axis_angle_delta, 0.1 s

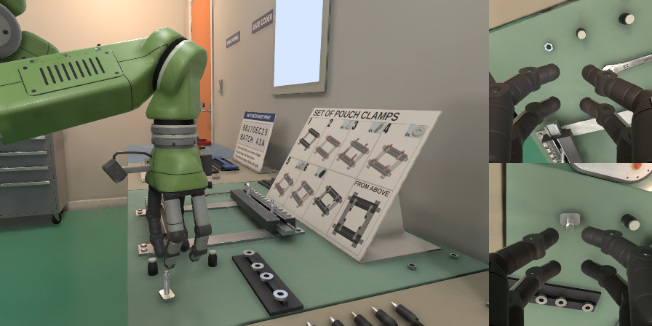R 320 -153 69, 0 0 -100, -23 97 0, 21, tips 18 -18 146, 18 18 147, -18 18 146, -18 -18 146. L 409 399 125, 0 0 -100, 94 -33 0, 20, tips 18 18 147, 18 -18 147, -18 -18 146, -18 18 146. Base. Camera 263 -593 273, 33 93 -18, 94 -33 1

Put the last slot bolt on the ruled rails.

right position: 0.1 -0.1 -1.4; rotation: -0.08 0.11 -0.99 0.3; gripper: 2.1; index: 0.0 0.1 -0.1; middle: 0.0 0.0 0.0; ring: 0.0 0.0 0.0
left position: 0.0 0.0 0.0; rotation: 0.99 0.16 0.02 0.1; gripper: 2.0; thumb: 0.0 0.0 0.0; index: 0.0 0.0 0.0; middle: 0.0 0.0 0.0; ring: 0.0 0.0 0.0
base: 0.0 0.0 0.0
